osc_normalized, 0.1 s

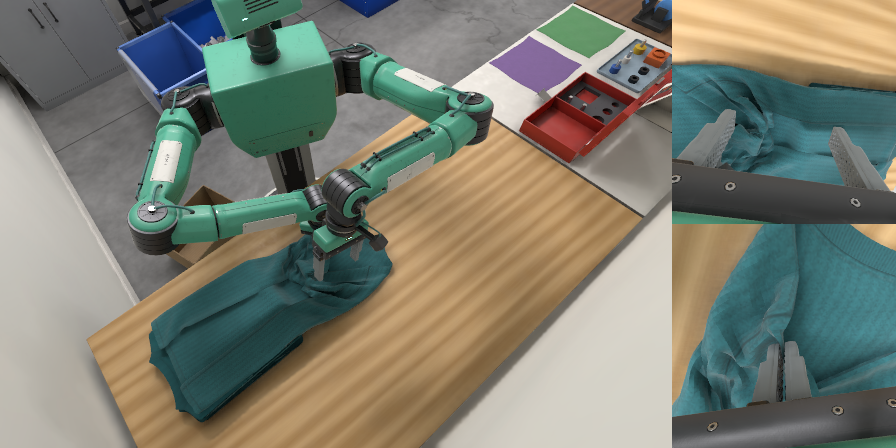R 447 16 872, 0 0 -100, 51 86 0, 4. L 629 13 1094, 19 -21 -96, 33 -91 26, 90. Base. Camera 1004 -48 1900, -51 9 -86, 29 95 -7

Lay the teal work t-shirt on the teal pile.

[-0.023, 0.032, 0.005, 0.005, -0.002, 0.086, 0.96, 0.000, 0.002, 0.000, 0.000, 0.000, 0.000, -0.63, 0.000, 0.000, 0.000]
